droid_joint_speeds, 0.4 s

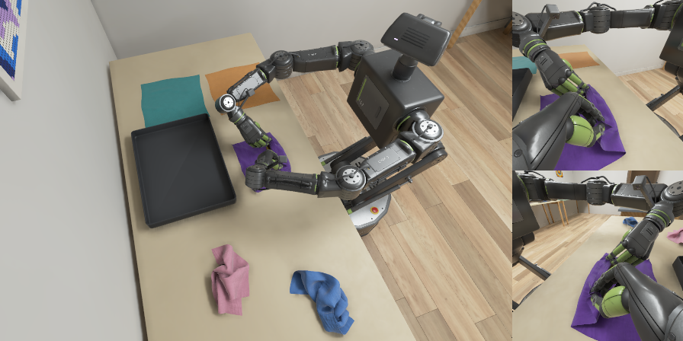R joints 87 17 -91 43 140 -99 -52, 485 -80 825, -61 -2 -79, -6 100 2, 0, tips 16 44 122, 21 57 125, 4 57 124, -12 54 122, -27 56 109. L joints 86 16 -88 44 137 -98 -50, 485 61 824, -60 2 -80, 6 100 -2, 0, tips 17 -44 122, 22 -58 126, 4 -55 124, -12 -51 122, -28 -53 109. Torso joints 251. Base. Camera 788 638 1835, -18 -49 -85, -94 33 0

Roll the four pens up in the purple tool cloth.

[-0.03, -0.07, 0.00, -0.16, 0.00, -0.08, -0.06, 1.00, 0.000, 0.000, 0.000, 0.000, 0.000, 0.000, 0.000, 0.000, 0.000, 0.000, 0.000, 0.000, 0.000, 0.000, 0.000, -0.03, -0.08, 0.00, -0.16, 0.00, -0.08, -0.06, 1.00, 0.000, 0.000, 0.000, 0.000, 0.000, 0.000, 0.000, 0.000, 0.000, 0.000, 0.000, 0.000, 0.000, 0.000, 0.000, 0.000, 0.000, 0.000, 0.000]
